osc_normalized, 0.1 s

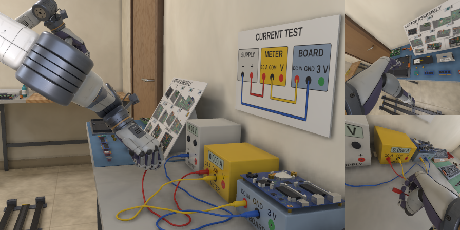R 437 -421 847, 21 7 -98, 26 -97 -2, 0, tips 17 37 105, 20 53 108, 6 43 65, -10 41 57, -22 41 52. L 544 136 1127, 0 0 -100, -100 0 0, 96, tips 15 12 123, 21 -106 124, 4 -106 125, -13 -107 122, -28 -104 102. Base. Camera -143 -1071 1138, 71 69 -16, 70 -71 1

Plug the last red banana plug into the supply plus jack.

[0.064, 0.016, 0.014, 0.035, -0.016, -0.097, 1.00, 0.000, 0.000, 0.000, 0.000, 0.000, 0.000, 0.000, 0.000, 0.000, 0.000, 0.000, 0.000, 0.000, 0.000, 0.000, 0.000, 0.000, 0.000, 0.000, 0.000, 0.000, -1.00, 0.000, 0.000, 0.000, 0.000, 0.000, 0.000, 0.000, 0.000, 0.000, 0.000, 0.000, 0.000, 0.000, 0.000, 0.000, 0.000, 0.000, 0.000]
